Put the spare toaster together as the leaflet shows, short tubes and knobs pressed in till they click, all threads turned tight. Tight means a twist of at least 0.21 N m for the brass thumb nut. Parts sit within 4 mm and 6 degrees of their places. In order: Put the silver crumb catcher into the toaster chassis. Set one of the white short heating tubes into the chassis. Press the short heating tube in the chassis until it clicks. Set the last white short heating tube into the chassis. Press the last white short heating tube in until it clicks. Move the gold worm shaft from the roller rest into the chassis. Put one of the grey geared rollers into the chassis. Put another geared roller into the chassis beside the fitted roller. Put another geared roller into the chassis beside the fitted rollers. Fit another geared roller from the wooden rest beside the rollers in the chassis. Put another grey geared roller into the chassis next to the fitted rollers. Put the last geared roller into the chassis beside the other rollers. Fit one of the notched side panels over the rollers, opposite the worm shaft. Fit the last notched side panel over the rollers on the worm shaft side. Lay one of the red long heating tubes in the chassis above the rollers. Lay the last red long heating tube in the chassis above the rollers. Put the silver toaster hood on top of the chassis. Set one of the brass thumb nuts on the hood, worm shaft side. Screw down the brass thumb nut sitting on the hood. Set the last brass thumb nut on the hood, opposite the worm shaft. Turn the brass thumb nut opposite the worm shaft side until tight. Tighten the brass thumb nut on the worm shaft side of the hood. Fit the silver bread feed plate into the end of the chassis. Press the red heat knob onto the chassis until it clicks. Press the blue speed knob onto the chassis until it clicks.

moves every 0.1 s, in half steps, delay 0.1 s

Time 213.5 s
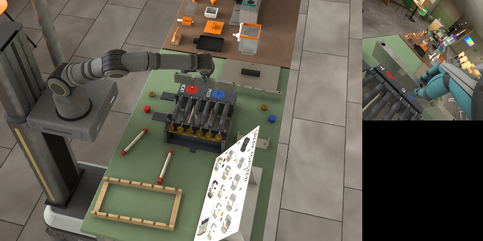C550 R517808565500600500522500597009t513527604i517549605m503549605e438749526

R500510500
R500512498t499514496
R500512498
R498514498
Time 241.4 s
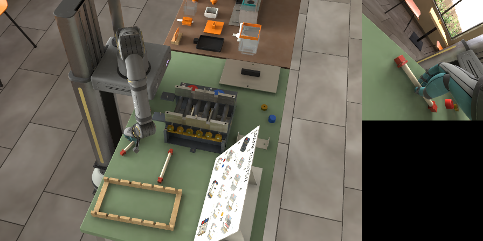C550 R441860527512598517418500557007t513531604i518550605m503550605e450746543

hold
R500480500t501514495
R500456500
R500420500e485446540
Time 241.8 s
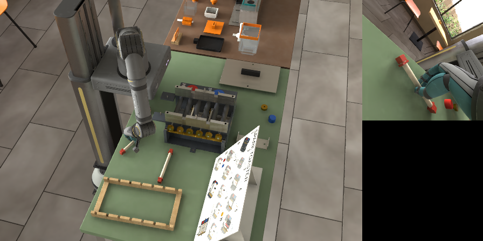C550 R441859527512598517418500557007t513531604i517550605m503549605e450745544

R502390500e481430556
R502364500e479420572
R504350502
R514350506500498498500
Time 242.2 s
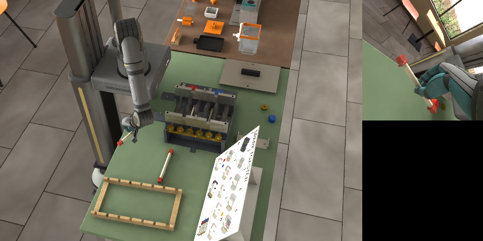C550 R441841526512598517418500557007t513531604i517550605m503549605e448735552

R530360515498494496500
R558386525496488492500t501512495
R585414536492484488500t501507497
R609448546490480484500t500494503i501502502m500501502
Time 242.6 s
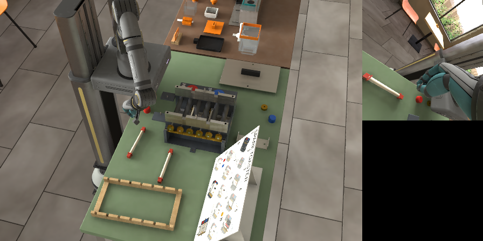C550 R446819529514598515416504554000t513539601i517546604m503545604e446724567

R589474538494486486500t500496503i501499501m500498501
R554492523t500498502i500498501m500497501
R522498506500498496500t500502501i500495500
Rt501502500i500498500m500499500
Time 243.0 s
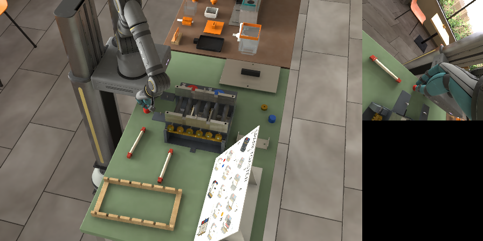C550 R459814534520597513413511548000t512535604i518546606m503543605e447720576

Rt501508497i500494498m501497499
Rt502513495i499491496m501495498
R498504498t501509497i499494498m500497499
R492520494500498502500t501501499i499500499m500503500
R482542490502496504500t500490500i500508500m500511500
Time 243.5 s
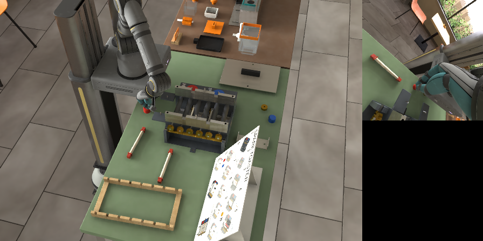C550 R460815534520597513413512547000t512537604i518544605m504542605e448720576

R470570481504492506500t500484500i500513500m500514500
R460596475504490508500m500512500
R451616469504488510500
R447626469504486510500
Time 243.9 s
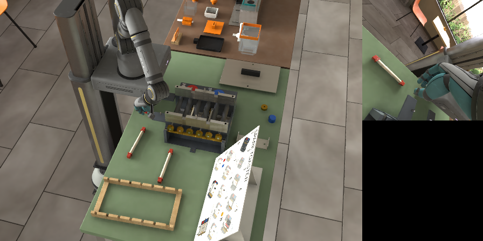C550 R456824532517597516411508544017t512525604i518555605m504554605e449723569

R449626469504486510500
R452614473502486508500e513570422
R462588479502490508500e507558440
R474562486500492506500
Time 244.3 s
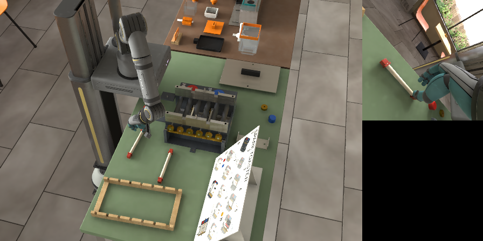C550 R447845527510598519407502538023t512521604i518557606m504557605e453734554

R486534492
hold
hold
R500500500
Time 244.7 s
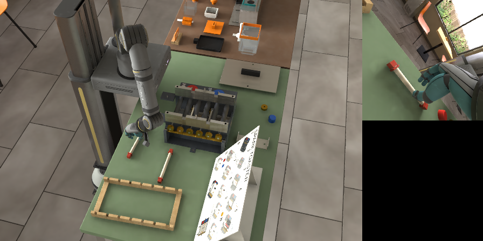C550 R443853525507598520406500535023t512521604i518557606m504557605e453740549

hold
hold
R500510500
R500526502500502500500
R500538502
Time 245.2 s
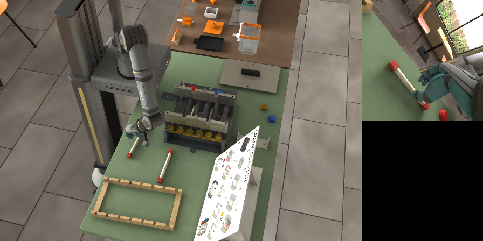C550 R443854525507598520406500535023t512521604i518557606m504557605e453740549

R500542502
R500532500
hold
hold
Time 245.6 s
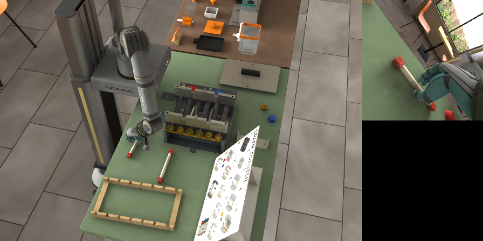C550 R443860525507598520406500535023t512521604i518557606m504557605e455744546

R502502500i500498500
Rt500504501i500494500m500496501
hold
Rt500504500i500494500m500495500
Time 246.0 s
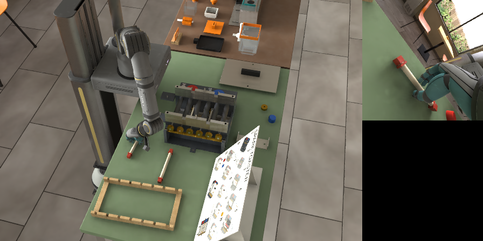C550 R443860525507598520406500535018t512524605i518553606m504555606e455745545

Rt500506500i500494500m500494500
Rt500506500i500494500m500494500
Rt500505500i500493500m500494500
Rt500500499i500498499
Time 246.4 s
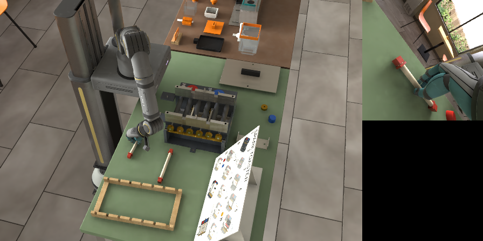C550 R443860525507598520406500535009t512527605i518549606m504549606e455745545

Rt501507498i500494498m500498499
Rt501514495i500492496m500497497
Rt502519493i499489495m500496497
Rt502517494
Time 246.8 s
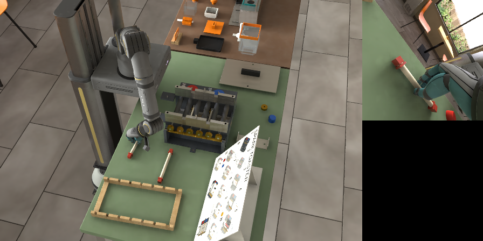C550 R443860525507598520406500535007t512528605i518547606m503548605e455745545

hold
hold
R500480500
R500456500
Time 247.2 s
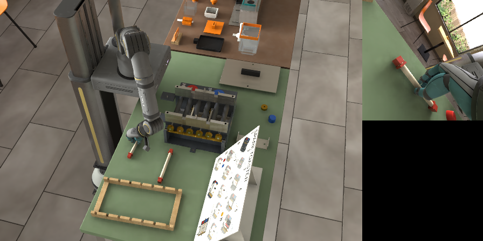C550 R443860525507598520406500535007t512528604i517547606m503548605e455745545

R500418500
R502388500e477430558
R504364502e471420573
R508352504500500498500
